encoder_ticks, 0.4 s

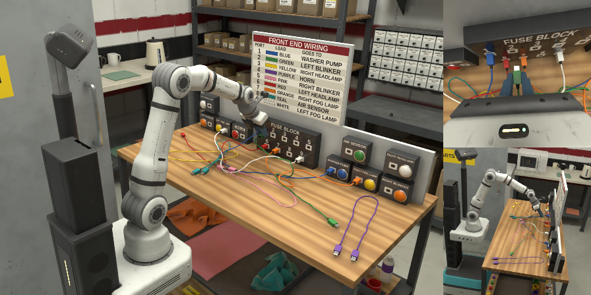R joints -5 15 100 -8 31 13, 674 39 125, 55 -2 -83, -4 -100 -1, 17. Torso joints 362. Base. Camera -522 -926 748, 64 65 -41, 71 -70 0
1990,2223,3190,1960,2401,2198,17,362,0,0,2048

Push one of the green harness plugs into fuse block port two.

1997,2282,3145,2006,2381,2129,0,362,0,0,2048
